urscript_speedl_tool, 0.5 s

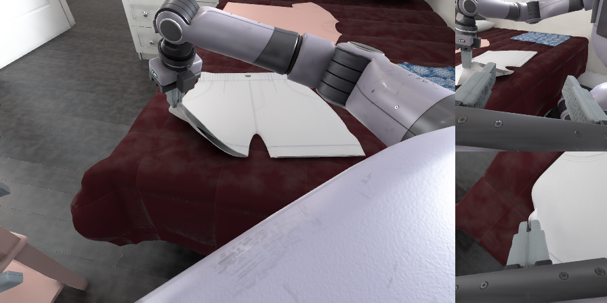R -125 350 478, -22 94 25, 76 0 65, 4. L -244 249 108, 87 7 49, 46 26 -85, 94. Camera 468, 0 75 67, 100 0 0

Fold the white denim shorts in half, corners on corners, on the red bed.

speedl(in_tool([-0.042, 0.190, -0.102, -0.21, 0.00, 0.57]), a=5) # right
rq_move(255) # right
speedl(in_tool([0.000, 0.000, 0.000, 0.00, 0.00, 0.00]), a=5) # left
rq_move(0) # left
